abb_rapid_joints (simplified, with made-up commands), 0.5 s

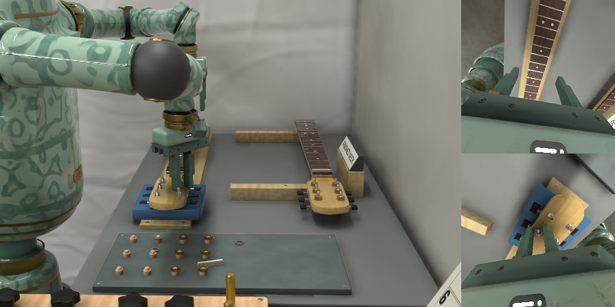R joints 94 14 -104 110 -125 92 -65, 368 -9 50, 0 0 -100, -72 -70 0, 21. L joints 80 76 -71 134 128 -116 6, 343 314 141, 0 0 -100, 100 0 0, 75. Torso joints 339. Base. Camera 502 -1183 469, -3 96 -29, 100 3 -1
T_ROB_R: MoveAbsJ [94.2,14.2,-104.0,109.8,-125.0,92.2,-65.0], v10, fine, tool0;
T_ROB_R: g_MoveTo 20.6;
T_ROB_L: MoveAbsJ [79.9,76.1,-71.0,134.1,127.6,-116.5,5.9], v10, fine, tool0;
T_ROB_L: g_MoveTo 75.2;
Set_torso [339.2];
Set_base [0.0,0.0,0.0];

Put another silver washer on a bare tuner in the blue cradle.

T_ROB_R: MoveAbsJ [98.6,24.3,-103.4,119.8,-123.0,93.5,-66.5], v150, fine, tool0;
T_ROB_R: g_MoveTo 25.6;
T_ROB_L: MoveAbsJ [80.0,76.0,-71.0,134.1,127.7,-116.6,6.1], v10, fine, tool0;
Set_base [0.0,-0.1,0.0];
